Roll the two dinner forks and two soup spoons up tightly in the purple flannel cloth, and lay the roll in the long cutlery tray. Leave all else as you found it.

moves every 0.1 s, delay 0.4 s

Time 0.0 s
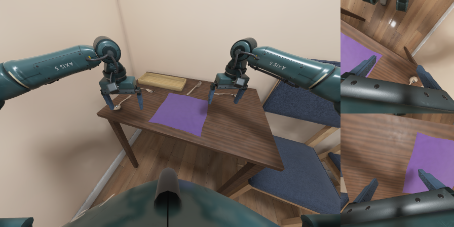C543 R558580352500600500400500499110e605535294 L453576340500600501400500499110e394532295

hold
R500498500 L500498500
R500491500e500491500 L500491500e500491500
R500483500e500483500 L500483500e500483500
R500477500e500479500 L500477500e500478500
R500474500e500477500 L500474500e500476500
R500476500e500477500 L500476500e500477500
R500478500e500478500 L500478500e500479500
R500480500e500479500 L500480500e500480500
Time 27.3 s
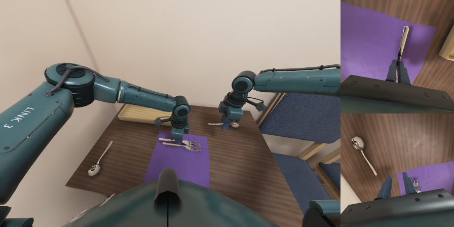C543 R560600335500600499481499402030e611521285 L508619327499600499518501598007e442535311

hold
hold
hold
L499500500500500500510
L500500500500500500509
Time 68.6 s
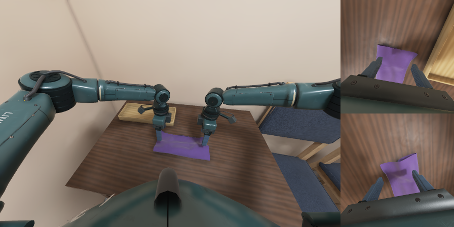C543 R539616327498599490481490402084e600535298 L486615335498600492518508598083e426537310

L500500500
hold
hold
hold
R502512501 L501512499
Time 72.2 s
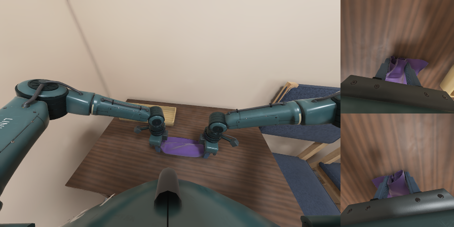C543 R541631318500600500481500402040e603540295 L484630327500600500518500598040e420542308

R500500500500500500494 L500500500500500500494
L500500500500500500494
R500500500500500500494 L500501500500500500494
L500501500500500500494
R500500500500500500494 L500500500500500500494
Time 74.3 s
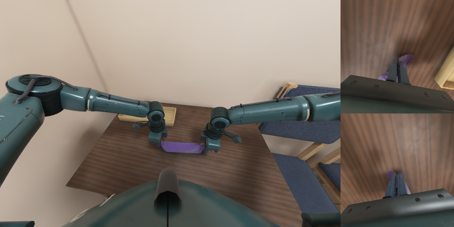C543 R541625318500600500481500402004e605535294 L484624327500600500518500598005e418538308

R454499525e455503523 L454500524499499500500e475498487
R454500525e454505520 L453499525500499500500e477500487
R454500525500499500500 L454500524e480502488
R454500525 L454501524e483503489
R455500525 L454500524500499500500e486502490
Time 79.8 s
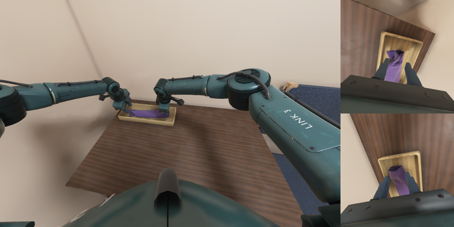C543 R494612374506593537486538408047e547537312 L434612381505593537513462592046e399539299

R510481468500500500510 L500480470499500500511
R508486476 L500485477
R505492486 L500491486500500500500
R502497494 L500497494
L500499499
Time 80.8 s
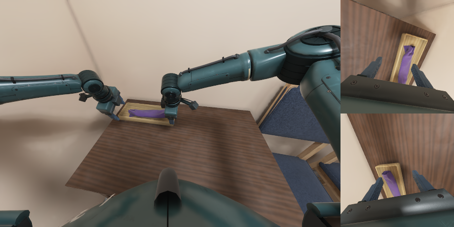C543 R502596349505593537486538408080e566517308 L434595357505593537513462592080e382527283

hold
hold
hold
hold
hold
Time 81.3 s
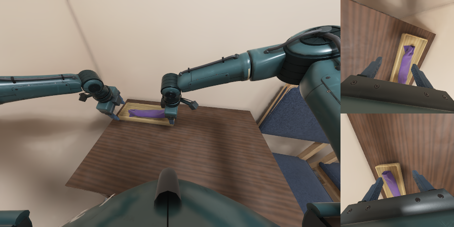C543 R502596349506593537487537408080e566517308 L434595357505593537513462592080e382527283

done
